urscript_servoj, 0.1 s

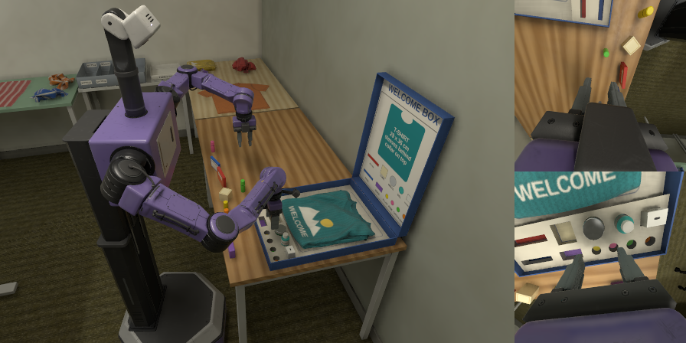R joints 59 15 100 82 27 105 18, 483 -2 107, 1 0 -100, 24 -97 0, 61. L joints 57 87 119 132 52 107 110, 372 321 261, 0 0 -100, -99 -16 0, 33. Torso joints 817. Base. Camera 428 -966 1056, 0 80 -59, 100 0 0
servoj([1.0275, 0.2683, 1.7454, 1.4391, 0.4677, 1.8304, 0.3219]) # right
rq_move(90) # right
servoj([0.9920, 1.5172, 2.0828, 2.3015, 0.9067, 1.8722, 1.9160]) # left
rq_move(164) # left
set_torso([0.817])
set_base([0.000, 0.000, 0.0000])

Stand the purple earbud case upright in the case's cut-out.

servoj([0.9874, 0.3924, 1.7320, 1.6631, 0.4374, 1.8717, 0.3974]) # right
rq_move(86) # right
set_base([0.000, 0.000, -0.0004])
